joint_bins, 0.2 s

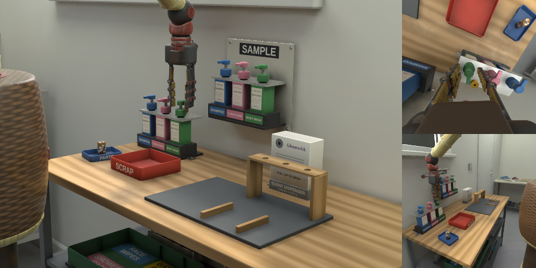R joints -26 52 20 57 0 50 169, 708 339 183, 0 0 -100, -61 79 0, 46. Torso joints 422. Base. Camera -69 -1326 517, 44 87 -23, 89 -45 1

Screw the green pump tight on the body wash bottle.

128 123 127 130 128 132 116 89 128 128 128 128
